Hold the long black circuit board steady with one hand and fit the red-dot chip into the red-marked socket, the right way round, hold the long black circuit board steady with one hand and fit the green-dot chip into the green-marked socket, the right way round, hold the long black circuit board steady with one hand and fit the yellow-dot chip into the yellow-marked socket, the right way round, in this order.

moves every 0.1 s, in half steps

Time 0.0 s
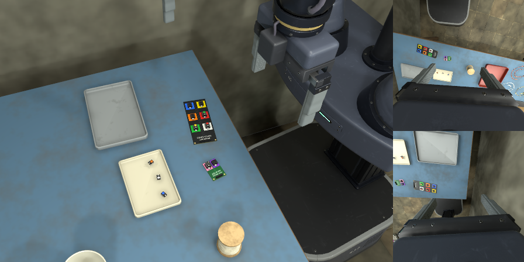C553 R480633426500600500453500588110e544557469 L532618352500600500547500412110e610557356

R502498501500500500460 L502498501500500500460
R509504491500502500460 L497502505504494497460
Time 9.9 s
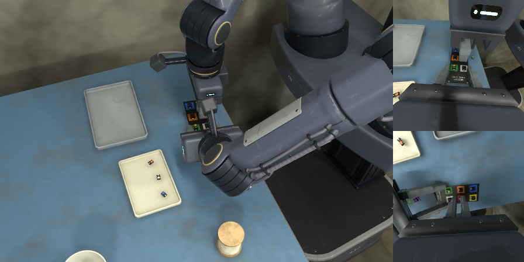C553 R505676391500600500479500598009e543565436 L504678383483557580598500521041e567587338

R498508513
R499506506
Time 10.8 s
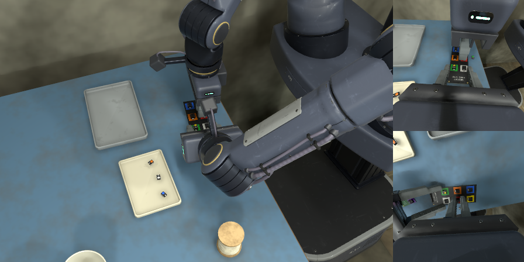C553 R504677393500600500479500598009e542565436 L504678383483557580598500521041e567587338

R502506501
R502506501
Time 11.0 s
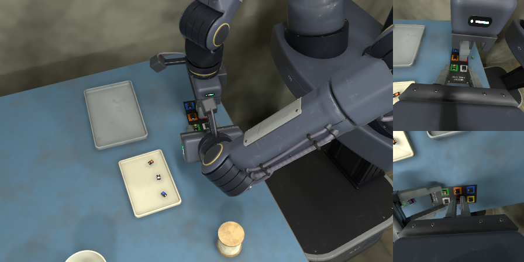C553 R504678393500600500479500598009e542566436 L504678383483557580598500521041e567587338

R500506500
hold
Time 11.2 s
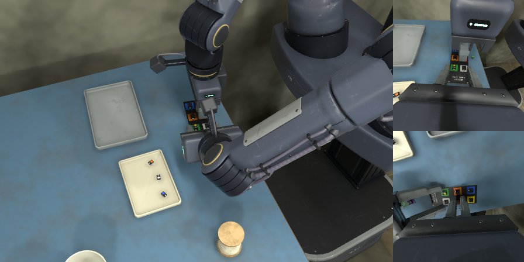C553 R504678392500600500479500598009e542566435 L504678383483557580598500521041e567587338

hold
R502506501
R502512501
R502514501
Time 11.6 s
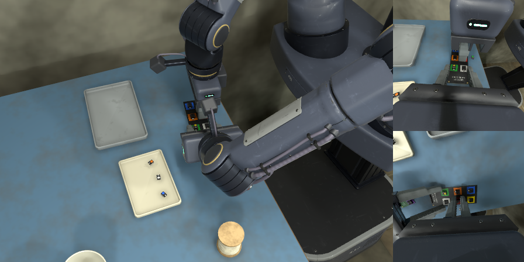C553 R504679392500600500479500598009e542566435 L504678383483557580598500521041e567587338

R502516501
R502508501
R502500501
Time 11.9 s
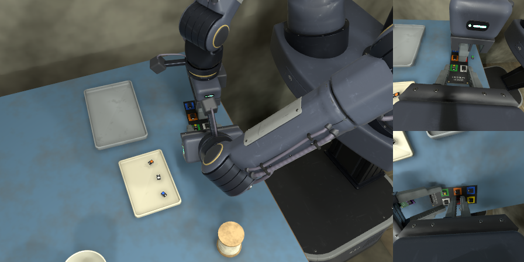C553 R504679392500600500479500598009e541566435 L504678383483557580598500521041e567587338

hold
R502498501
hold
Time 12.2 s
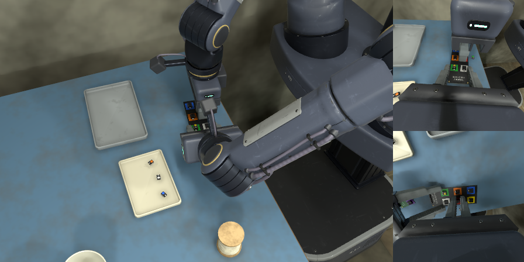C553 R504679392500600500479500598009e542566435 L504678383483557580598500521041e567587338

hold
R502498501500502500510
R502498501500502500508
R502498501500500500500
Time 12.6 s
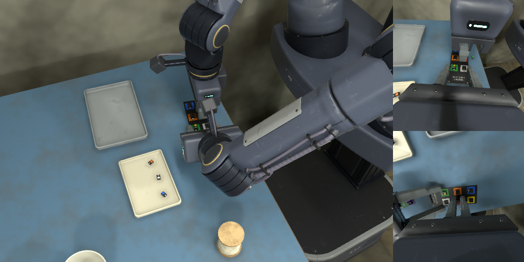C553 R504679392500600500479500598009e542566435 L504678383483557580598500521041e567587338

hold
hold
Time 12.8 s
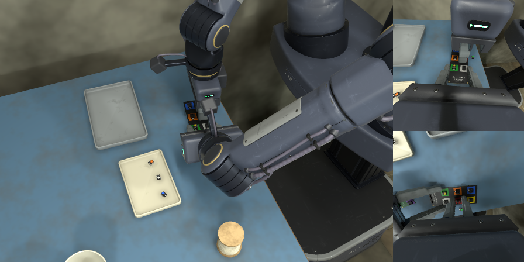C553 R505679392500600500479500598017e542566435 L504678383483557580598500521041e567587338

hold
R499498502
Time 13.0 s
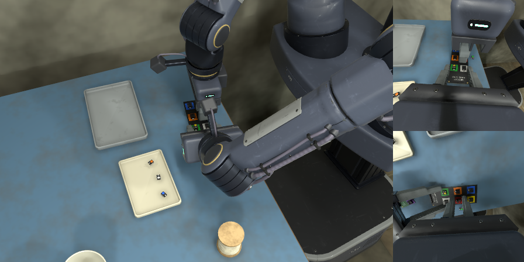C553 R505678392500600500479500598017e542566435 L504678383483557580598500521041e567587338

R499492502
R499486497
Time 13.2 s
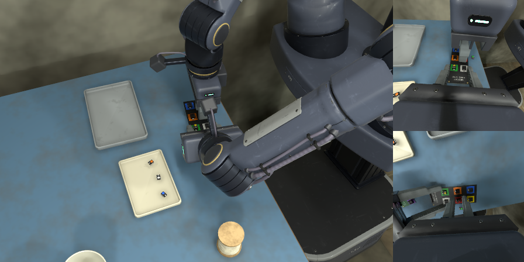C553 R504677392500600500479500598017e542566436 L504678383483557580598500521041e567587338

R497486488
R495490478
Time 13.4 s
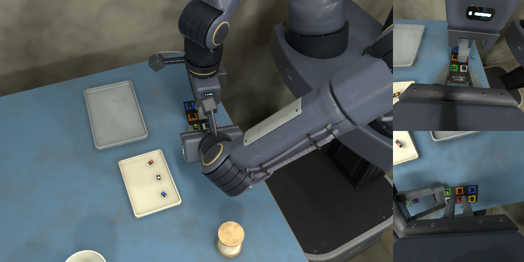C553 R504676391500600500479500598017e542566436 L504678383483557580598500521041e567587338

R495496469
R493502468
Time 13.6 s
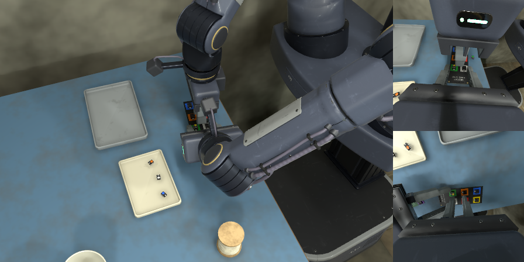C553 R503676387500600500479500598017e542567433 L504678383483557580598500521041e567587338

R494508475
R497510483
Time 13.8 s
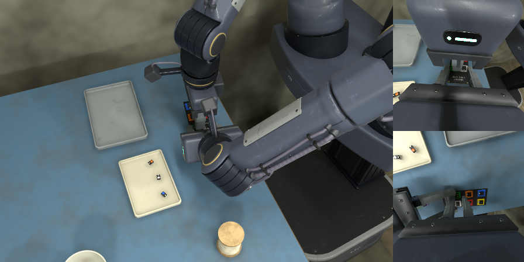C553 R503677384500600500479500598017e541568431 L504678383483557580598500521041e567587338

R499508493
R500506500
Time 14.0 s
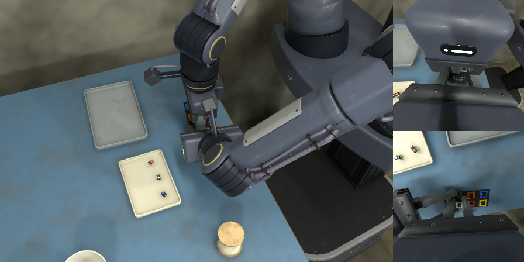C553 R503678384500600500479500598017e541569430 L504678383483557580598500521041e567587338

R499504502
R499504502
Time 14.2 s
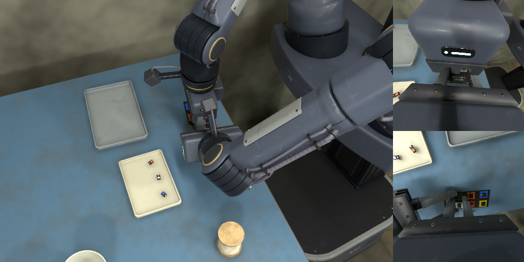C553 R502678384500600500479500598017e541569430 L504678383483557580598500521041e567587338

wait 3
R501498503500500500483
hold
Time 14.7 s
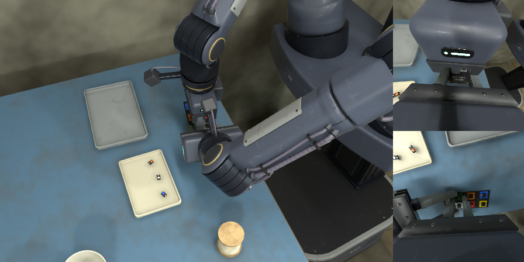C553 R502678384500600500479500598017e541569430 L504678383483557580598500521041e567587338

hold
R500500500
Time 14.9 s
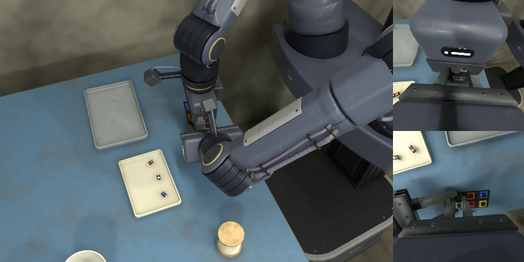C553 R502678384500600500479500598010e541569430 L504678383483557580598500521041e567587338

hold
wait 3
R500494500
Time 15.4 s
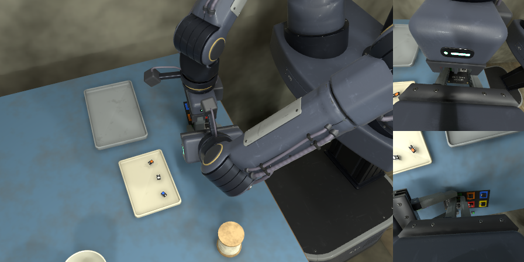C553 R502678384500600500479500598009e541569430 L504678383483557580598500521041e567587338

R501488503
R506484512
